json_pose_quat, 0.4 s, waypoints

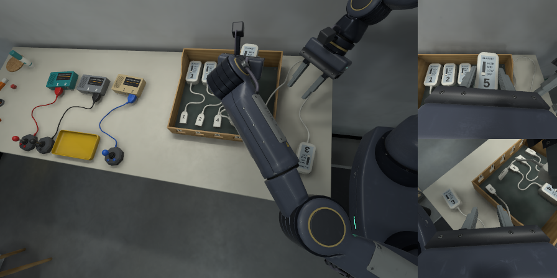R 381 -271 122, 44 50 -74, 75 -66 0, 44. L 535 -335 158, -8 -75 -66, -99 10 0, 49. Camera 484 75 672, 22 -28 -94, -97 -18 -17
{"right": {"position": [0.381, -0.271, 0.122], "rotation": [0.145, -0.852, -0.384, -0.327], "gripper": 0.044}, "left": {"position": [0.535, -0.335, 0.158], "rotation": [0.307, 0.610, -0.677, 0.275], "gripper": 0.049}}

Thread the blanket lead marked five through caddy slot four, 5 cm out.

{"left": {"position": [0.539, -0.358, 0.105], "rotation": [0.274, 0.648, -0.658, 0.269], "gripper": 0.039}}
